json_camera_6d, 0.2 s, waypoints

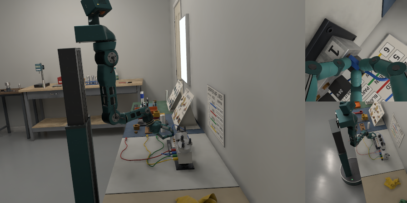R 129 213 1772, 91 35 21, 37 -93 -6, 12, tips 0 -18 151, 12 7 149, -10 6 149. Base. Camera 646, -6 -98 -20
{"arm": {"position": [0.129, 0.213, 1.772], "rotation": [-0.177, -0.129, 0.976, 0.368, -0.928, -0.055], "gripper": 0.012, "thumb": [0.000, -0.018, 0.151], "index": [0.012, 0.007, 0.149], "middle": [-0.010, 0.006, 0.149]}, "base": [0.000, 0.000, 0.000]}

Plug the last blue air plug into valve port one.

{"arm": {"position": [0.128, 0.227, 1.774], "rotation": [-0.178, -0.119, 0.977, 0.376, -0.926, -0.044], "gripper": 0.001, "thumb": [0.000, -0.020, 0.151], "index": [-0.002, -0.001, 0.140], "middle": [0.000, 0.000, 0.144]}, "base": [0.000, 0.000, -0.001]}
